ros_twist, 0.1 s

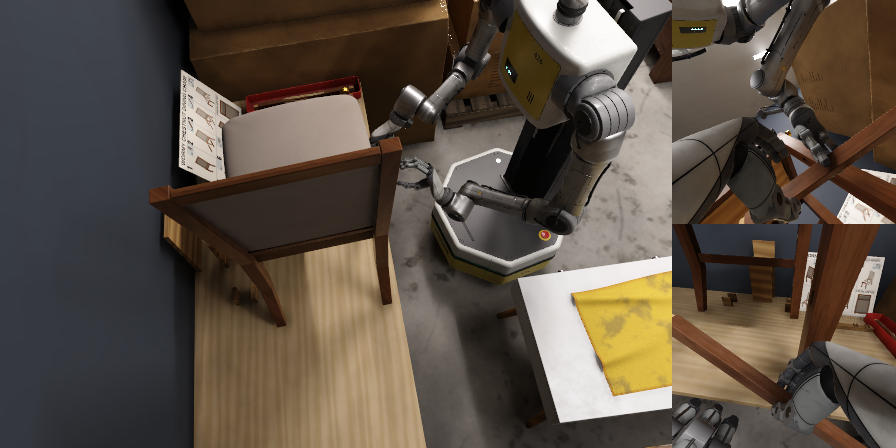R 478 -127 124, 6 49 -87, 90 -40 -15, 12, tips 16 36 133, 25 65 135, 7 65 135, -11 47 60. L 447 -49 141, 87 -49 3, 25 39 -89, 58, tips 13 -14 134, 24 -88 135, 7 -88 135, -11 -89 131. Base. Camera 825 748 1598, -6 -44 -90, -93 34 -10

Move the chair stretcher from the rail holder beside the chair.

right_twist: {linear: {x: 0.000, y: 0.000, z: 0.000}, angular: {x: 0.00, y: 0.00, z: 0.00}}
right_gripper: {position: 0.000}
right_thumb: {thumb_x: 0.000, thumb_y: 0.000, thumb_z: 0.000}
right_index: {index_x: 0.000, index_y: 0.000, index_z: 0.000}
right_middle: {middle_x: 0.000, middle_y: 0.000, middle_z: 0.000}
right_ring: {ring_x: 0.000, ring_y: 0.000, ring_z: 0.000}
left_twist: {linear: {x: 0.000, y: 0.000, z: 0.000}, angular: {x: 0.00, y: 0.00, z: 0.00}}
left_gripper: {position: 0.058}
left_thumb: {thumb_x: 0.000, thumb_y: 0.000, thumb_z: 0.000}
left_index: {index_x: 0.000, index_y: 0.000, index_z: 0.000}
left_middle: {middle_x: 0.000, middle_y: 0.000, middle_z: 0.000}
left_ring: {ring_x: 0.000, ring_y: 0.000, ring_z: 0.000}
cmd_vel: {linear: {x: 0.000, y: 0.000}, angular: {z: 0.00}}
